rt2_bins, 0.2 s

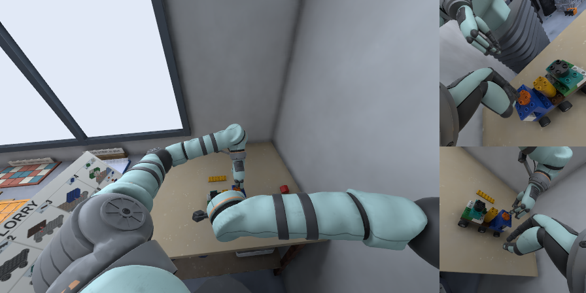R 298 187 170, 0 0 -100, 94 35 0, 0, tips 13 31 105, 14 47 106, 5 36 62. L 408 255 127, 0 0 -100, 67 74 0, 0, tips 18 -37 67, 14 -40 104, 5 -37 62. Base. Head 40 35. Camera 106 59 623, 58 52 -63, 64 -77 -5

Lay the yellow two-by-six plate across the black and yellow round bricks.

0 128 128 128 128 128 128 255 128 128 128 128 128 128 128 128 128 128 128 135 128 128 128 255 128 128 128 128 128 128 128 128 128 128 128 128 128 128
